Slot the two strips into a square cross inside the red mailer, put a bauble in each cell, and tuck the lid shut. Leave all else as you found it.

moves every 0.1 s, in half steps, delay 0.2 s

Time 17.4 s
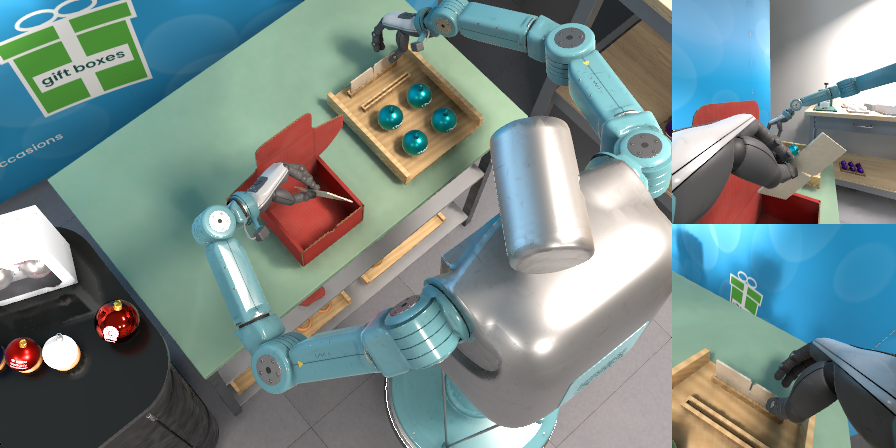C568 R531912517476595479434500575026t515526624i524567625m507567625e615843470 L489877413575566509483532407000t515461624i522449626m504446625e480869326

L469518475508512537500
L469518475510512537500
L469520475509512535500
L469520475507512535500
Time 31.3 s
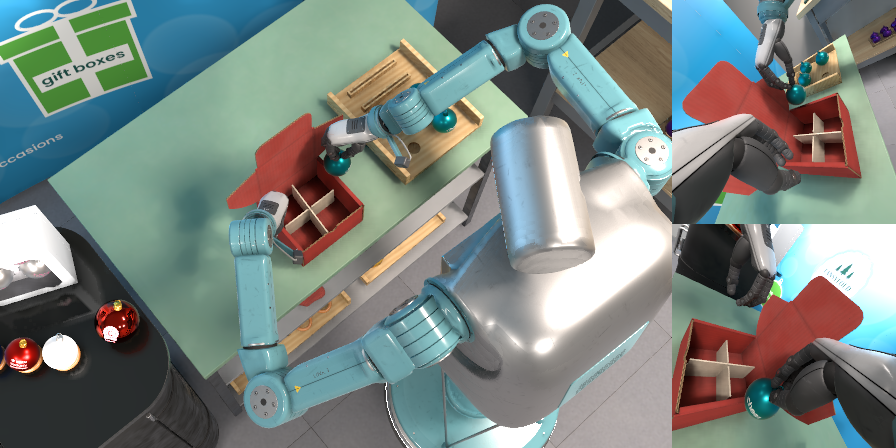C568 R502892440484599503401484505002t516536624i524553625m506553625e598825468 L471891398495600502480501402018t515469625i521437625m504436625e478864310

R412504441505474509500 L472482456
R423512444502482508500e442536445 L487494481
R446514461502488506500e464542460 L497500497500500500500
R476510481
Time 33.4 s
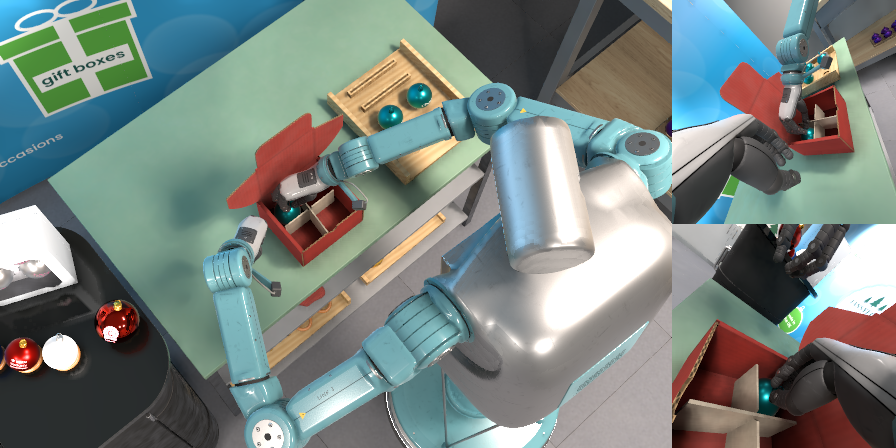C568 R477916423476597502405476481002t516536624i524553625m506553625e579852443 L463886386494600507480505402018t515469625i521437625m504436625e479856294

hold
Rt499504499i499498500m500498499
R500502500t500499500i500499500m500499500
Ri500501500m500501500e503508495
Rt500499500i500502500m500502500
R502488499t500498500i500503500m500503500
R506462500t500497500i500503500m500504500
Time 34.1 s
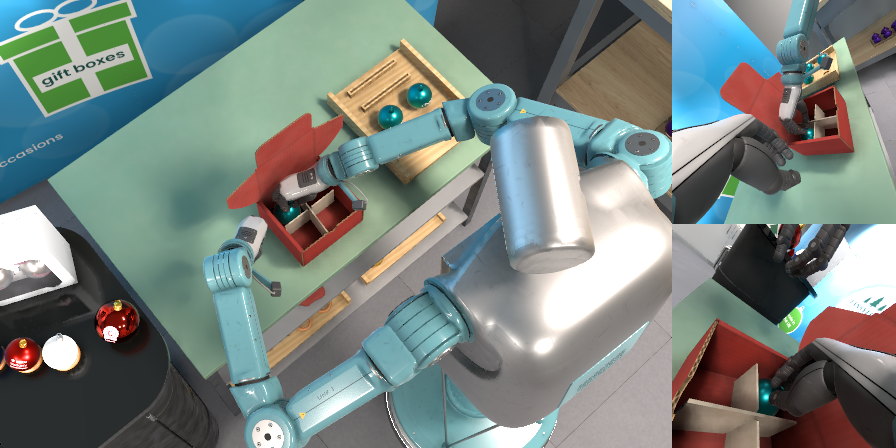C568 R477916423475597502405476481004t515535624i524553625m506554625e579853442 L463886386494600507480505402018t515469625i521437625m504436625e479856294

R518444506499504498500t500492500i500511500m500511500
R535444515499510496500
R558462530497516495500t500496500
R582484542496522493500
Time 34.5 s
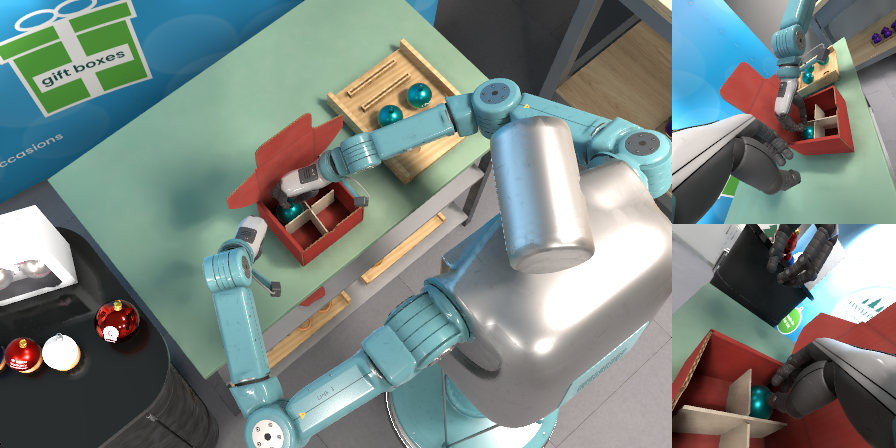C568 R479910423476597502404477482012t515531624i524558625m506559625e581851446 L463886386494600507480505402018t515469625i521437625m504436625e479856294

R596498551495526491500
R599502554495528491500
R596504559495530491500
R590504567495530491500
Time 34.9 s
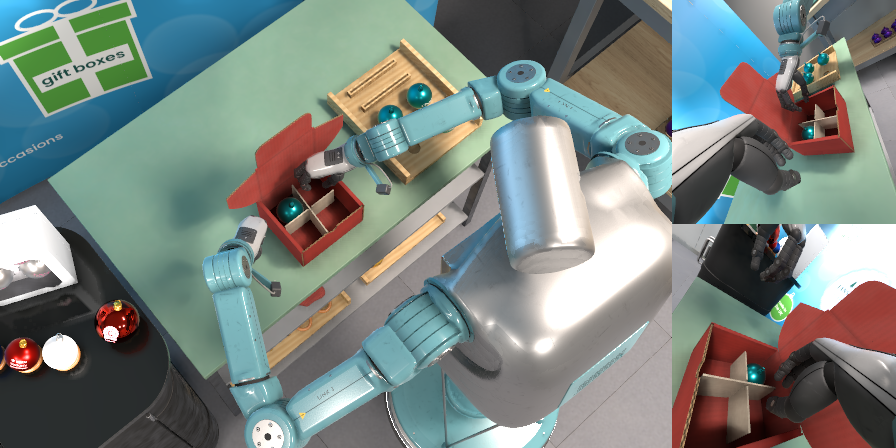C568 R497905433482598503402482500024t515527624i524566625m506566625e600854459 L463886386494600507480505402018t515469625i521437625m504436625e479856294

R582504575495530489500
R572504584495530489500
R562504593495530489500e554482523
R555502599495530491500e545476521
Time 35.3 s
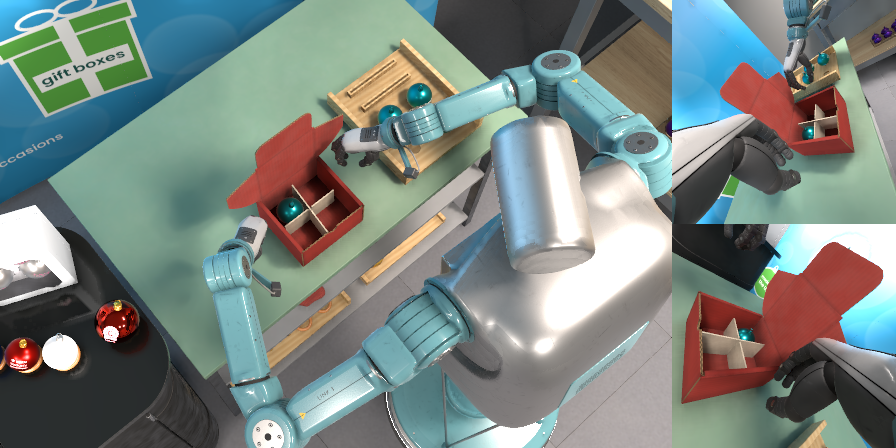C568 R516905448489599503403488522024t515527624i524566625m506566625e616855465 L463886386494600507480505402018t515469625i521437625m504436625e479856294

R552502602495528491500
R552502602495528491500
R545512590497524490500
R532532564498518494500
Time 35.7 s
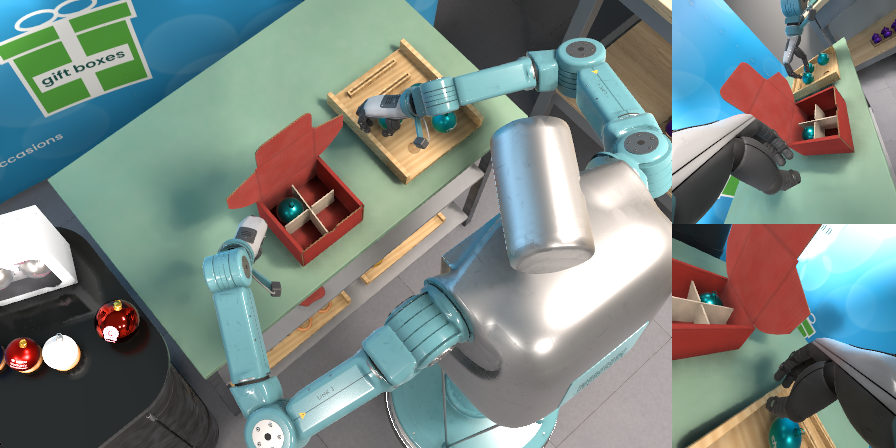C568 R526906466495600502408495540024t515527624i524566625m506566625e623851469 L463886386494600507480505402018t515469625i521437625m504436625e479856294

R518536537499510496500
R508522514
R501506502500502500500
hold
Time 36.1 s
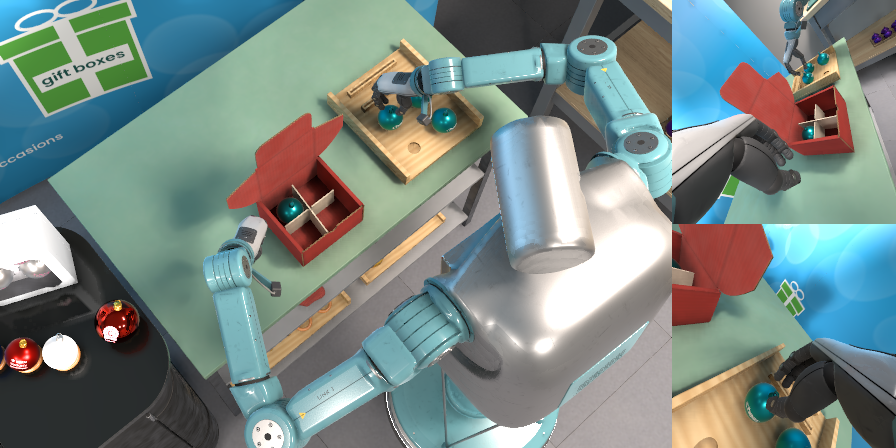C568 R534911481500600500415500552024t515527624i524566625m506566625e627851469 L463886386494600507480505402018t515469625i521437625m504436625e479856294

hold
hold
hold
R500514500t500506500i500496500m501496500
R500524500
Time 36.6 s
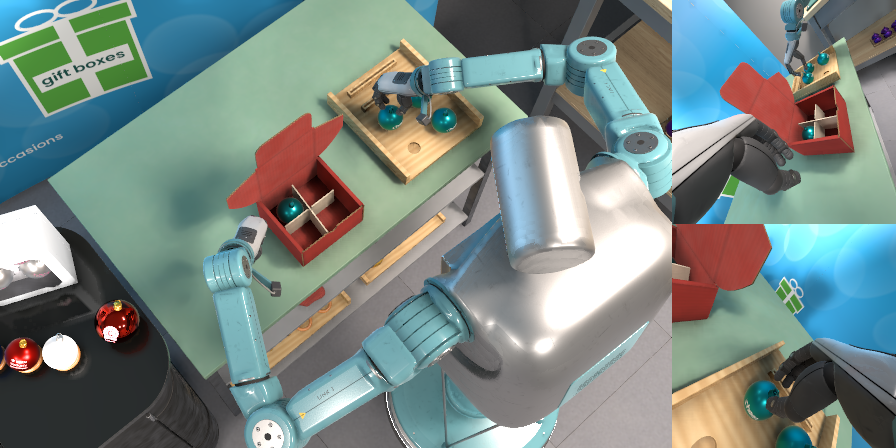C568 R533911481500600500415500553024t515527624i524566625m506566625e627851469 L463886386494600507480505402018t515469625i521437625m504436625e479856294

R500520500i500496500m500496500
R500508500t500504500i500496500m500495500
Rt500504500i500496500
Rt500504500i500496500m500495500
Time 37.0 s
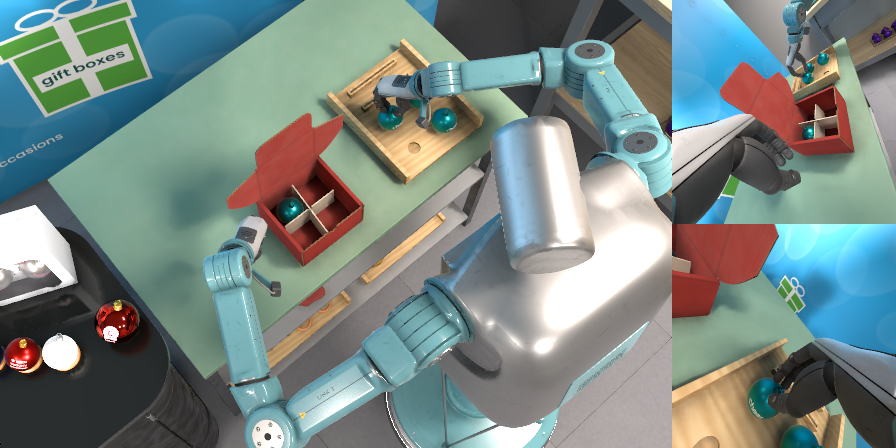C568 R533915481500600500415500553013t515533624i524561625m506562625e626853468 L463886386494600507480505402018t515469625i521437625m504436625e479856294

Rt499500500i500496500m500495500
Ri500496500m500495500
Ri500495500m500495500
Ri500495500m500501500
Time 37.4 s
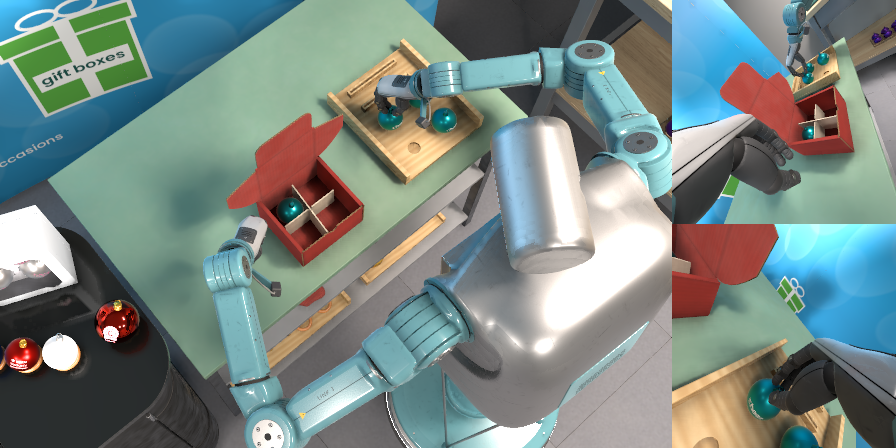C568 R533914481499600500415500553007t515534625i524556625m507557625e626853468 L463886386494600507480505402018t515469625i521437625m504436625e479856294

Ri500495500
R501500498t501506498i499500499m500499499
R497478490500498500500t501509498i499499499m500496499
R490454480500496500500t501512496i499498498m499494498
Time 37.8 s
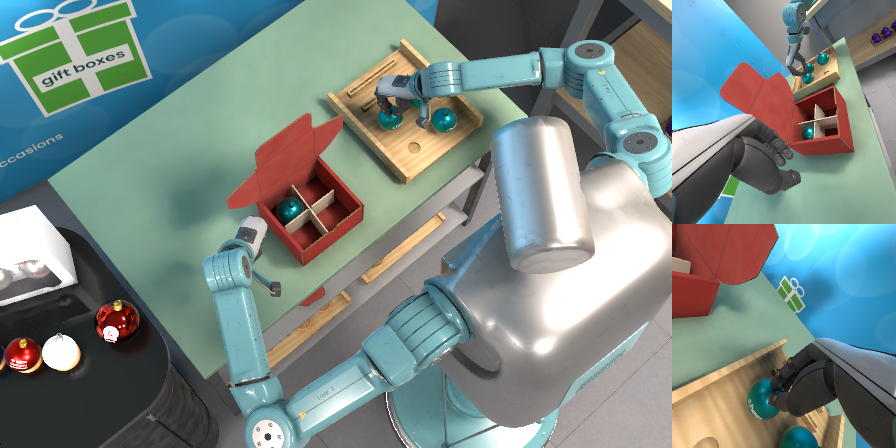C568 R533914481500600500415500553005t515534624i524552625m507557625e626853468 L463886386494600507480505402018t515469625i521437625m504436625e479856294

R477444454498494501500t500508498e486478508
R464450429499490502500t500505499i500498499e472484505
R458458414499486502500
R457460410499486502500i500501500
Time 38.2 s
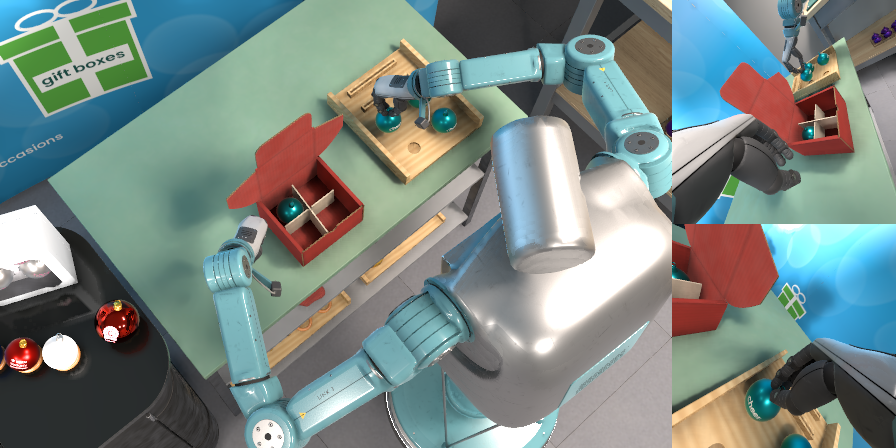C568 R530906474499600499413500550001t516538624i523551624m506556625e625850469 L463886386494600507480505402018t515469625i521437625m504436625e479856294

R455460410499486502500t499505498
R455460410499486502500
R454464411499486502500
R450470412497486503500e437494482
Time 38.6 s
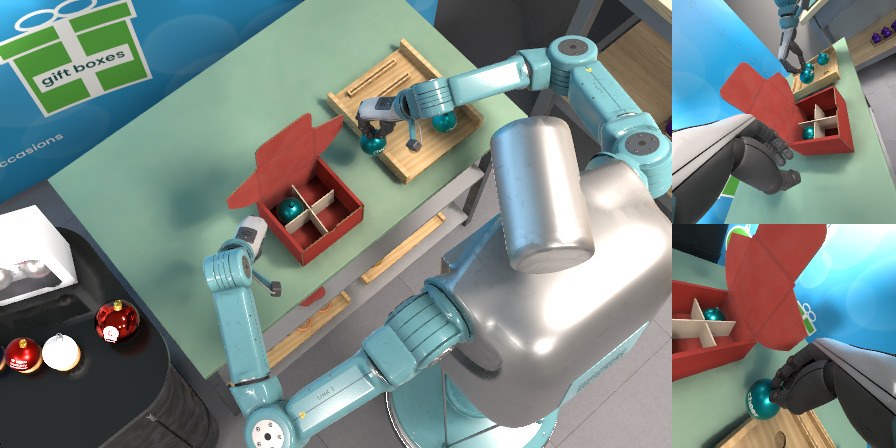C568 R521897455497600499409498541002t516537624i523552624m506556625e617850468 L463886386494600507480505402018t515469625i521437625m504436625e479856295

R444478414497486503500e432494477
R440486415499486502500e428498470
R436494416499486502500t498505499i500499500e428502461
R433498419499486502500e428502455
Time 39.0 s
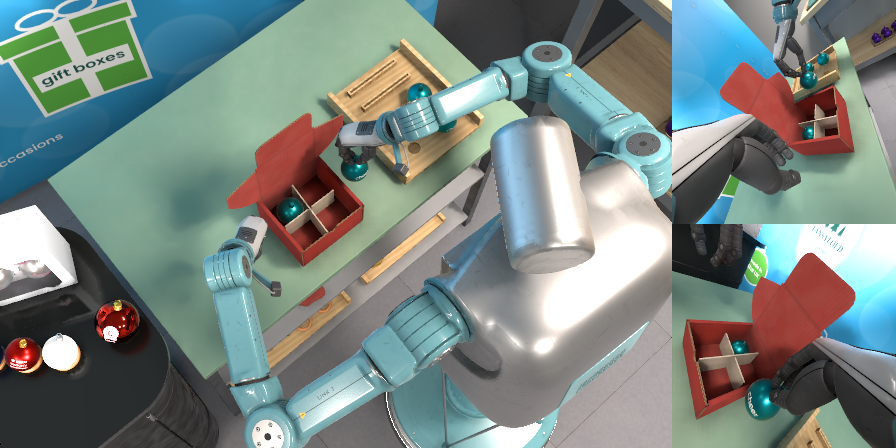C568 R509891434496600497405497530002t516537624i523552624m506556625e600849462 L463886386494600506480505402018t515469625i521437625m504436625e479856295

R431500419497486505500t497506498m500494498e431500450
R431504421497486505500e432498448
R436510432499490502500t498508497i499498499m500493497e438484452
R446514446501494502500e447482458
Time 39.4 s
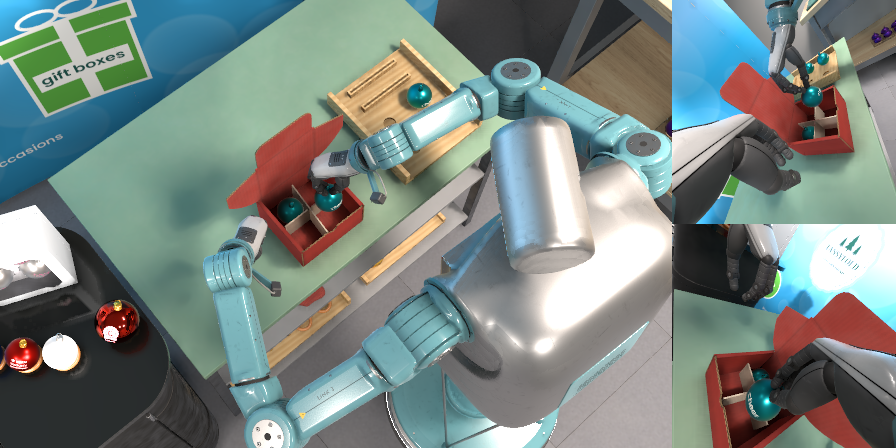C568 R497891419494600495402495521002t515537624i523552624m506556625e589849455 L463886386494600507480505402018t515469625i521437625m504436625e479856294

R469510469501496502500
R491504488i500499500
R500500500
hold
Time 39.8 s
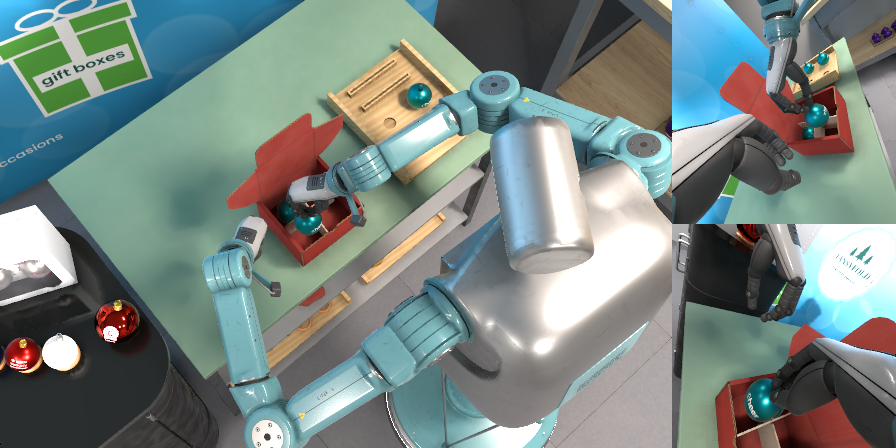C568 R488894409494600495402495517001t515537624i523551624m506556625e578846446 L463886386494600507480505402018t515469625i521437625m504436625e479856295

hold
R498524501
R497550503
R498568501
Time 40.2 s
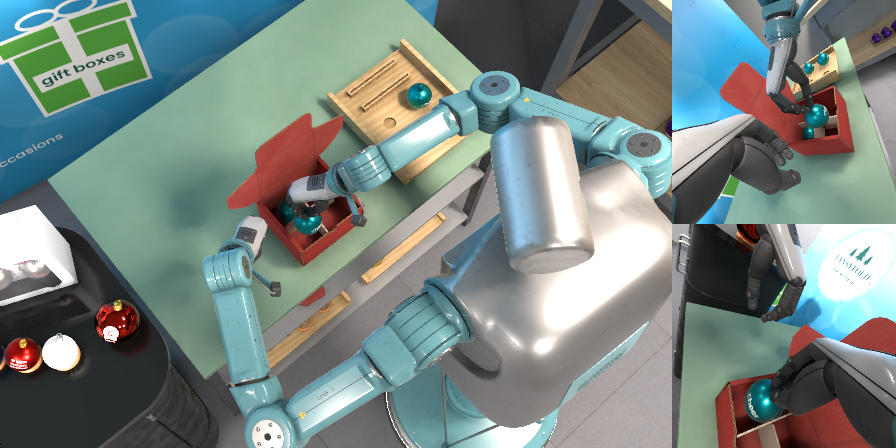C568 R488895409493600494402494517001t515537624i523551624m506556625e578847445 L463886386494600507480505402018t515469625i521437625m504436625e479856294

R500570500t497508498m500492496
R504564501
R509556502e509522494
R509544504
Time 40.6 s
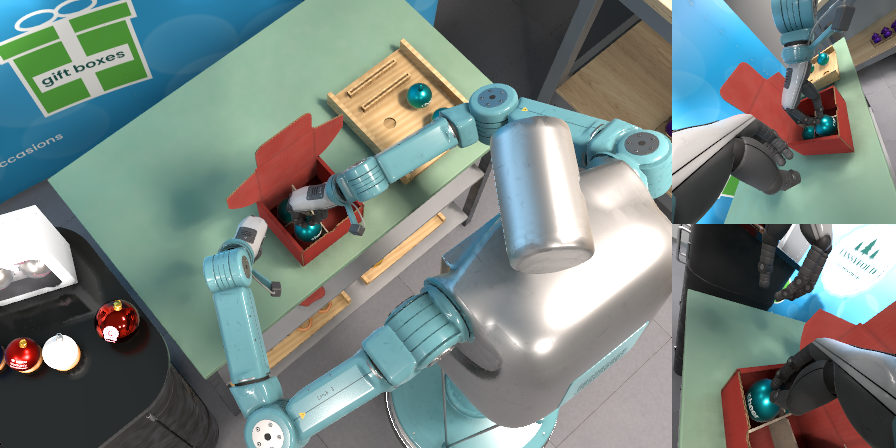C568 R487908409494600494402495517001t515537624i523551624m506556625e579853443 L463886386494600507480505402018t515469625i521437625m504436625e479856294

R505530503t497509497i500501500
R502516499
hold
hold
